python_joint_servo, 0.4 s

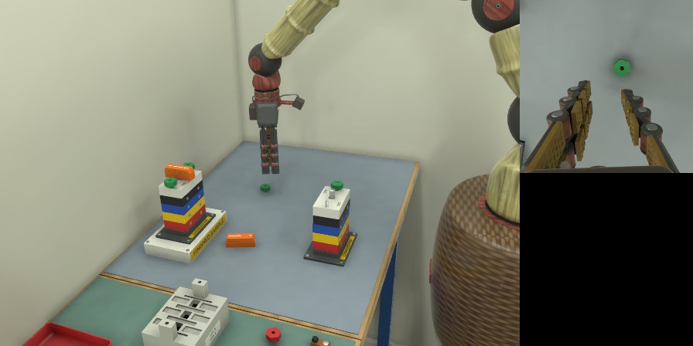R joints 18 26 28 81 0 46 -33, 627 -195 100, -1 1 -100, 24 -97 -1, 36. Torso joints 270. Camera 244 1006 705, 29 -84 -45, -95 -30 -5
arm.servo_j([0.320, 0.453, 0.489, 1.406, 0.006, 0.805, -0.571])
arm.gripper.move(0.036)
torso.move(0.270)

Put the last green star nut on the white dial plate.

arm.servo_j([0.335, 0.566, 0.484, 1.314, 0.002, 0.777, -0.766])
